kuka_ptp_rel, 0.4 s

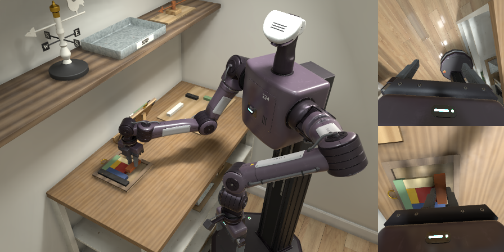R joints 24 7 3 76 29 -102 112, 556 -331 62, -1 0 -100, -55 84 1, 26. L joints -49 131 30 116 -55 12 147, 425 287 174, 0 0 -100, 0 -100 0, 110. Torso joints 791. Base. Camera 845 831 1152, -36 -72 -60, -89 45 0

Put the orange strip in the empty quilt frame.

R: PTP_REL {A1 1.31, A2 -0.22, A3 -0.32, A4 -2.02, A5 -0.22, A6 0.79, A7 0.19}
R: GRIP(16.2)
L: PTP_REL {A1 -0.12, A2 0.09, A3 0.02, A4 -0.19, A5 0.06, A6 0.08, A7 -0.06}
